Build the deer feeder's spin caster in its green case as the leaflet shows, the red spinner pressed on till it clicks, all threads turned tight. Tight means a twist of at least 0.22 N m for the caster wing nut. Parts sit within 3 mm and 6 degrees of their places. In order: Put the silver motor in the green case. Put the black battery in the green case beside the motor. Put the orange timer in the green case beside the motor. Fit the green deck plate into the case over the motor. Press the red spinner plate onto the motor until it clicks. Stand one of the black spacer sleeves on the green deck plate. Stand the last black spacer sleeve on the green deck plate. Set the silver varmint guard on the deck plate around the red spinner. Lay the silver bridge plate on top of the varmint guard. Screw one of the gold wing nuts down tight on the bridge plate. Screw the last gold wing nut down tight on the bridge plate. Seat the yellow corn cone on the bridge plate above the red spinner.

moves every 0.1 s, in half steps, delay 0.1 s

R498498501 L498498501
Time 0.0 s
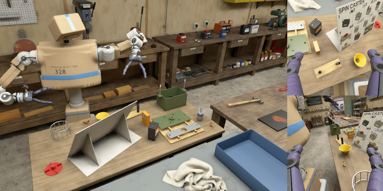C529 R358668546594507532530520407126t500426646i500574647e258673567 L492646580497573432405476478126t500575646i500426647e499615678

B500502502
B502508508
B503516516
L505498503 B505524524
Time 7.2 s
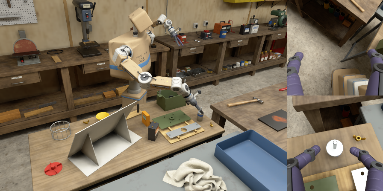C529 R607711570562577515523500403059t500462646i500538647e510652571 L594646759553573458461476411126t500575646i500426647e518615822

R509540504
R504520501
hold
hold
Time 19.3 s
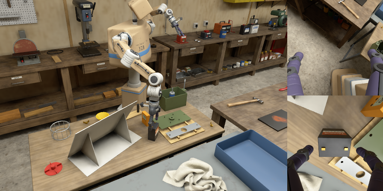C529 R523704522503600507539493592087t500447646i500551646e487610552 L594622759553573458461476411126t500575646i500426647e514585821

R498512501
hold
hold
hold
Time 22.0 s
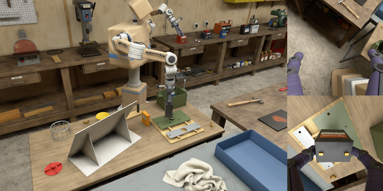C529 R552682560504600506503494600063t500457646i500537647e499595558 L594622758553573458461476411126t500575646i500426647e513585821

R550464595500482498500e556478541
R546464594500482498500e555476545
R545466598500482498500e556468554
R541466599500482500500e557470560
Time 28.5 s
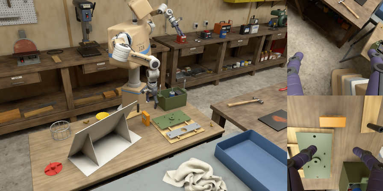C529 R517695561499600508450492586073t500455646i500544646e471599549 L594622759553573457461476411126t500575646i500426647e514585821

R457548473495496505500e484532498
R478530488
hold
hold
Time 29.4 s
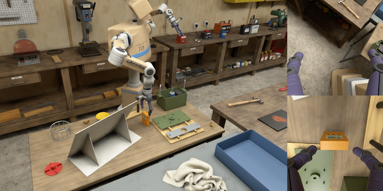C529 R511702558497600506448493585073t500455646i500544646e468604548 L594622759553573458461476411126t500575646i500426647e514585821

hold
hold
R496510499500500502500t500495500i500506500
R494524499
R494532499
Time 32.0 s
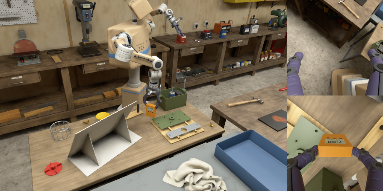C529 R524690562493600503403493525059t500462646i500538646e481597551 L594623758553573458461476411126t500575646i500426647e514585821

R560440557502402500500e576452534
R556446564502404500500e572442541
R555448574502400500500e572444547
R549454581500402500500e566454550
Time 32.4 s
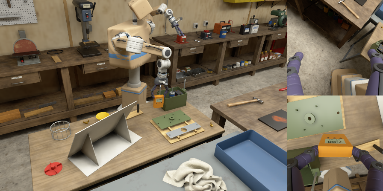C529 R536679574492600498410493457059t500462646i500538646e496586559 L594623759553573458461476411126t500575646i500426647e514585821

R543460590500402500500e561462551
R538468594500404500500e560466557
R534472602500402498500e557470560
R529480604500402498500e554474563
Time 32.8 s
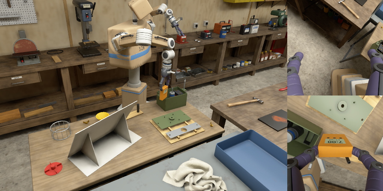C529 R545672593496600493459492409059t500462646i500538646e508579570 L594623759553573458461476411126t500575646i500426647e514585821

R523492605502402499500
R515504601502402500500
R508516583502410499500
R503526552500428498500
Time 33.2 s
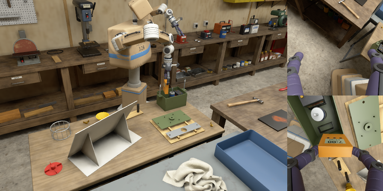C529 R549673613501600493525493403059t500462646i500538646e518577582 L594623759553573458461476411126t500575646i500426647e514585821

R499526527500452498500
R498514510502478499500
hold
R496496499
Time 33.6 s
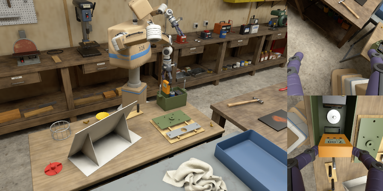C529 R550677617503600494545493411059t500462646i500538646e520579584 L594623759553573458461476411126t500575646i500426647e514585821

hold
R496508499
R495528497502502500500
R495550497
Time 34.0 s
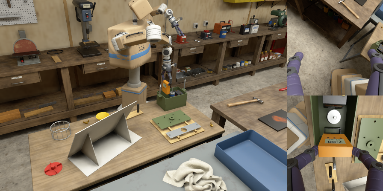C529 R549679617503600494545493411059t500462646i500538646e521581583 L594623759553573457461476411126t500575646i500426647e514585821

R497564497
R497570497
R496570499
R496562499
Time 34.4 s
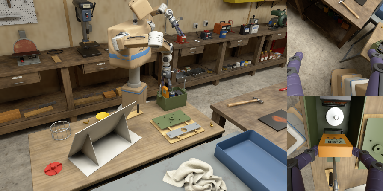C529 R549694617502600494544494411059t500462646i500538646e524591584 L594623759553573457461476411126t500575646i500426647e514585821

R496548499
R496536499
R496534499
R498532500
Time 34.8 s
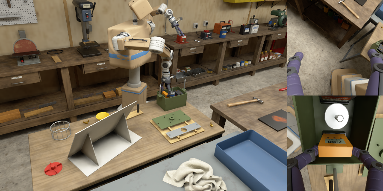C529 R549703617503600495544494410059t500462646i500538646e526598585 L594623759553573457461476411126t500575646i500426647e514585821

R498530500
R498522500
R498510500
hold
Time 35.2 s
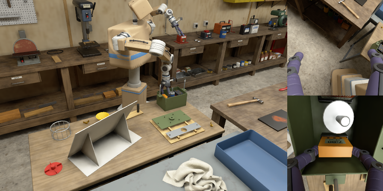C529 R549708617503600495544494411059t500462646i500538646e527602585 L594623759553573457461476411126t500575646i500426647e514585821

hold
R496500499t500515497i500477495
Rt500499500i500499500
Rt500498500i500502500
R496496499t500496500i500503500
R496476499
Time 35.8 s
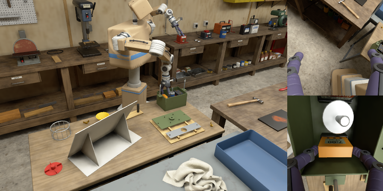C529 R549708617503600495544494410064t500460646i500541646e526602585 L594623759553573457461476411126t500575646i500426647e514585821

R496454499i500502500
R501440496503502495500
R507444489505504489500t500499500
R521456474509510480500
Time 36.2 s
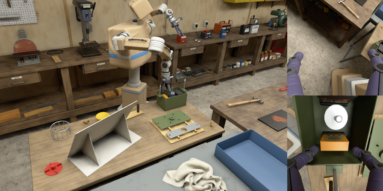C529 R551697616508600497542494410069t500457646i500543646e523595581 L594623759553573457461476411126t500575646i500426647e514585821

R533472461511514474500
R540468450512514470500
R538456450512514470500
R529452458509514473500
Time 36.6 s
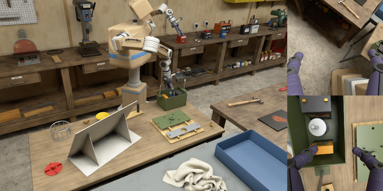C529 R558691608526597503533494406069t500457646i500543646e513593569 L594623759553573457461476411126t500575646i500426647e514585821

R518460471505510481500
R508476485503506488500
hold
hold
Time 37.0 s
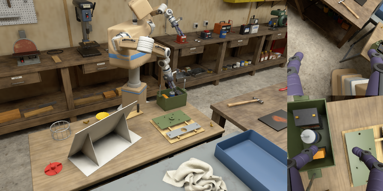C529 R561686604535594504527494404069t500457646i500543646e508591565 L594623759553573457461476411126t500575646i500426647e514585821

hold
hold
hold
R495498497
R495498497
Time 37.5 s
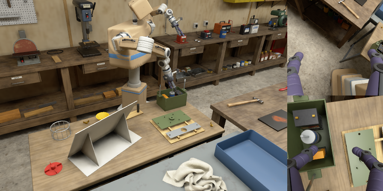C529 R561686604535594504527494404069t500457646i500543646e507591565 L594623759553573457461476411126t500575646i500426647e514585821

hold
R496498499
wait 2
B499497500
B497487500
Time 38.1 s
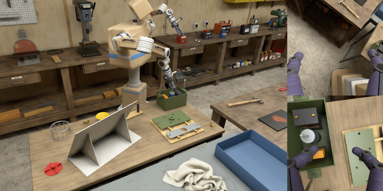C529 R561686603535594504527494404069t500457646i500543646e507591564 L594623759553573457461476411126t500575646i500426647e514585821

B494473501
B491459501
B489452501
B488449501
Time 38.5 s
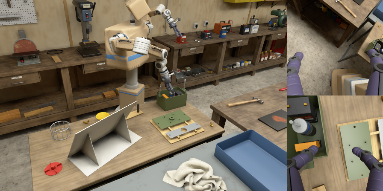C529 R552686591535594504527494404069t500457646i500543646e498592551 L585622746553573458461476411126t500575646i500426647e505585809

B488452501
B490460501
B493473500
B497488500
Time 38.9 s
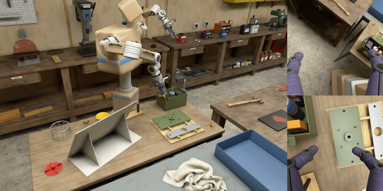C529 R542686577535594504528494404069t500457646i500543646e489591539 L574622732554573458462477411126t500575646i500426647e495585795

hold
hold
hold
hold
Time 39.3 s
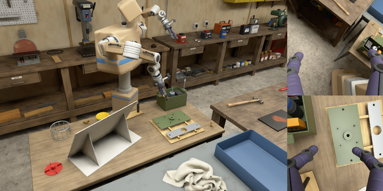C529 R543686578534594504528494404069t500457646i500543646e489592538 L575623733553573458462476411126t500575646i500426647e494585795

hold
hold
hold
hold
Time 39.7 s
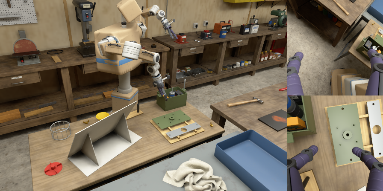C529 R542686577535594504528494404069t500457646i500543646e489591538 L574622733553573458462476411126t500575646i500426647e494585795

R504516493503504495500t500505500i500495500
R511538480507508487500
R523562469509510480500t500505500i500495500 L495496497
R531580458511512474500t500505500i500495500
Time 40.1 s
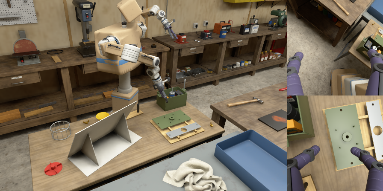C529 R545693575541591506523496403060t500462646i500538646e486599535 L574623733553573458462476411126t500575646i500426647e494585795

R536592456512514470500t500503500i500496500
R536590456510516468500t500511498i500483497
R527574466507512471500t500505499i500493499
R517556475506510477500t500498501i500502501
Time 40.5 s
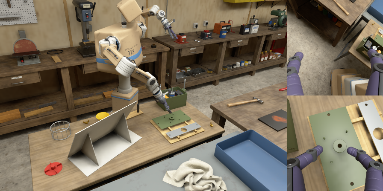C529 R553710567558581507513499401039t500471644i500527645e480617532 L574622733553573458462476411126t500575646i500426647e494585795

R505532487504506485500
hold
Rt500499500
hold
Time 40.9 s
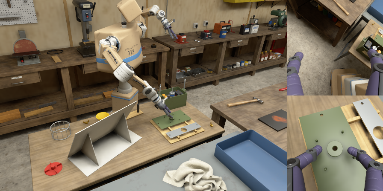C529 R554715565564577507510500401051t500465646i500533647e478622532 L574622733553573458462476411126t500575646i500426647e494585795

hold
hold
R500498500
R500496500
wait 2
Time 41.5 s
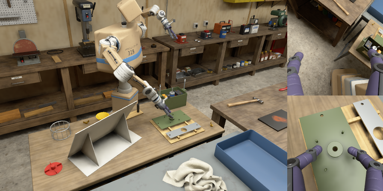C529 R555714565564577507510500401051t500465646i500533647e478622532 L574623733553573458462476411126t500575646i500426647e494585795

hold
R502512500
R504526501
R506534501
R506530500
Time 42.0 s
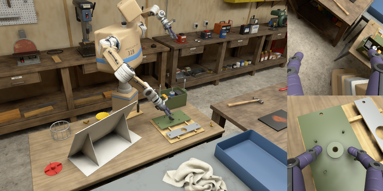C529 R556719565564577507510500401051t500465646i500533647e480625534 L574623733553573458462476411126t500575646i500426647e494585795

R504518499
hold
hold
hold
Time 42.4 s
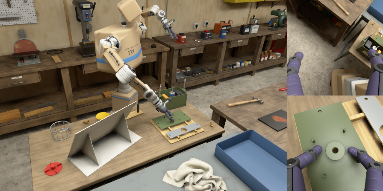C529 R557721565564576507510500401051t500466646i500534647e480627535 L574623733553573458462476411126t500575646i500426647e494585795

R496502499t500506500i500494500
Rt500512500i500488500
hold
R494502499t500502500i500498500
Rt500507498i500487496
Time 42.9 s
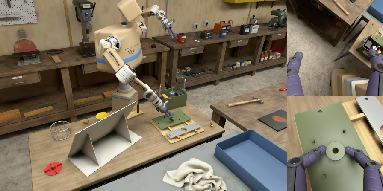C529 R557721565564576507510500401034t500475646i500525646e480627535 L574623733553573458462476411126t500575646i500426647e494585795

Rt500516495i500475491
Rt500521492i500469487
hold
R494498499t500521492i500469487
R496476501
R501450504500504500500e502464490
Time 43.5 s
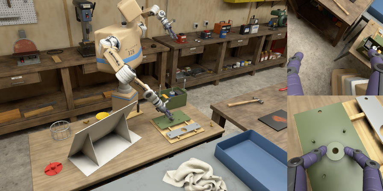C529 R556720565563577507510500401031t500477645i500524646e480626534 L574623733553573458462476411126t500575646i500426647e494585795

R513414516502510500500t500519493i500472489
R517396529503514503500t500521492i500469487
R522390545503514503500
R525394554502514500500
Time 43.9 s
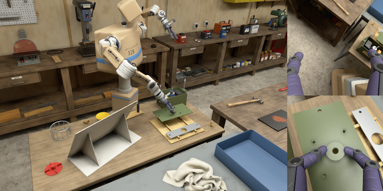C529 R559702570563578503502502400031t500477645i500524646e483615534 L574622733553573458462476411126t500575646i500426647e494585795

R523400562502512500500
R522402566502510500500
R518408573500508500500
R515412578500506500500
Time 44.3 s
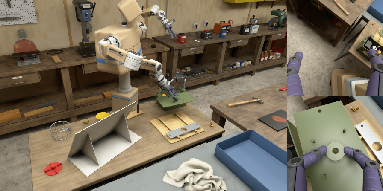C529 R564684584563578500495503400031t500477645i500524646e494604541 L574623733553573458462476411126t500575646i500426647e494585795

R509420585e564438574
R503426592
R496436596498498500500
R491448601498494500500
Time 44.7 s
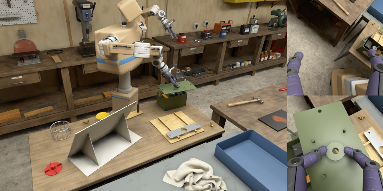C529 R566670602563578499495503400031t500477645i500524646e505593556 L574623733553573458462476411126t500575646i500426647e494585795

R484468603497488497500
R479490600497484497500
R479518573497484497500
R483534543499488498500
